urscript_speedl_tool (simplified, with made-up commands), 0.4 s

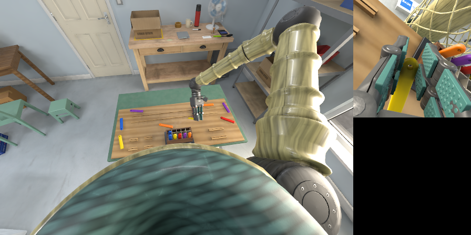R 151 691 454, 11 68 -72, -87 -28 -40, 21. Base. Head -15 57. Camera 849, 0 83 55, 100 0 0

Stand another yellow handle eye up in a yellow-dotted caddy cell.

speedl(in_tool([-0.012, 0.281, -0.064, -0.33, 1.11, 0.55]), a=5)
rq_move(255)
set_base([0.000, 0.000, 0.000])
set_head([0.00, 0.00])
